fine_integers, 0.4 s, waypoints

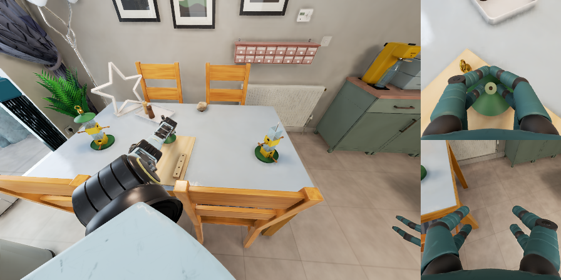R 675 -273 181, 67 33 -67, 45 -89 1, 71, tips 19 -44 131, 19 44 131, -19 43 131, -19 -44 131. L 367 812 62, 12 66 -74, 98 -18 0, 0, tips 19 4 131, 19 -8 131, -19 -17 131, -19 17 131. Base. Head 49 43. Camera 108 63 687, 48 55 -69, 75 -66 0
67530,-27256,18079,-26403,-6292,-11768,7104,1873,-4367,13144,1857,4357,13087,-1857,4333,13092,-1857,-4397,13119,36713,81204,6195,-19696,-16415,-7570,0,1862,405,13111,1857,-845,13114,-1857,-1684,13133,-1857,1689,13129,0,0,0,8497,7559

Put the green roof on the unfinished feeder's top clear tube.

67515,-27258,18091,-26263,-6388,-11767,7113,1872,-4346,13145,1857,4399,13086,-1857,4370,13091,-1857,-4492,13112,36703,81160,9847,-19723,-16492,-7627,0,1862,10,12928,1857,-401,12897,-1857,-1073,12963,-1857,1084,12962,-3,12,-7,8489,7561
